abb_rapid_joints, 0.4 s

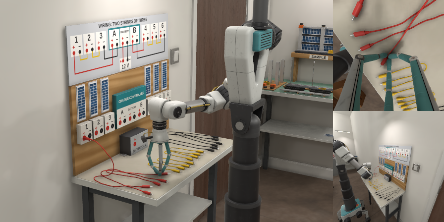R joints 33 24 -77 111 37 -94 130, 384 -1 811, 1 0 -100, 62 -79 0, 4, tips 0 -11 199, 4 4 198, -7 6 198. Torso joints 514. Base. Camera -625 1631 1631, 49 -83 -27, -86 -51 0
MoveAbsJ [33.1,24.0,-77.2,110.7,37.1,-94.3,130.1], vmax, fine, tool0;
g_MoveTo 4.1;
Set_thumb [0.0,-10.7,198.8];
Set_index [3.7,3.9,198.0];
Set_middle [-6.8,6.5,198.3];
Set_torso [513.8];
Set_base [0.0,0.0,0.0];

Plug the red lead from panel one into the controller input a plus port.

MoveAbsJ [33.4,24.1,-76.7,111.8,37.6,-95.4,130.4], vmax, fine, tool0;
g_MoveTo 0.0;
Set_thumb [0.0,-2.3,195.8];
Set_index [-3.0,-1.7,194.8];
Set_middle [0.0,-0.5,195.0];
Set_base [0.0,-0.1,0.0];
